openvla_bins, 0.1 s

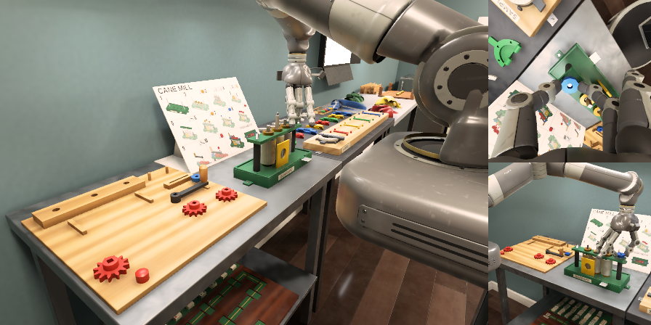R 172 -162 1012, 0 94 34, 11 34 -93, 27, tips 0 -26 175, 30 106 172, 0 24 178, -30 95 176. Base. Camera 384, 0 -93 -37

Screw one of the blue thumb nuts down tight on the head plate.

128 129 128 128 125 127 21 128 121 130 128 127 129 128 139 133 128 128 128 128 128 128
